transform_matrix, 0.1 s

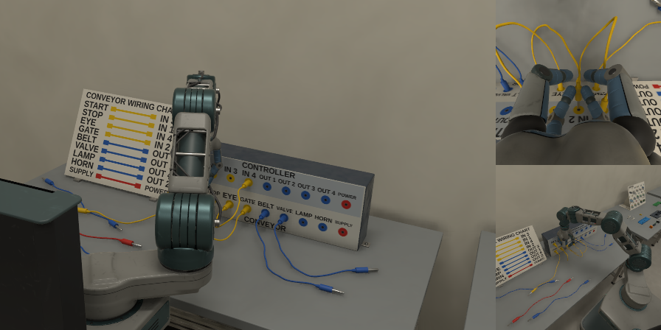R 614 57 948, 0 0 -100, 75 67 1, 27, tips 0 -27 157, 27 0 157, 0 19 160, -19 0 160. Base. Camera -749 -604 1625, 86 33 -38, 37 -93 5
matrix: -0.665 0.746 0.004 0.614 0.746 0.665 0.003 0.057 0.000 0.005 -1.000 0.948; gripper: 0.027; thumb: 0.000 -0.027 0.157; index: 0.027 0.000 0.157; middle: 0.000 0.019 0.160; ring: -0.019 0.000 0.160
base: 0.000 0.000 0.000

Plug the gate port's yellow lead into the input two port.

matrix: -0.666 0.746 0.004 0.621 0.746 0.666 0.003 0.057 -0.001 0.005 -1.000 0.948; gripper: 0.012; thumb: 0.000 -0.027 0.158; middle: 0.000 0.005 0.153; ring: -0.005 0.000 0.153
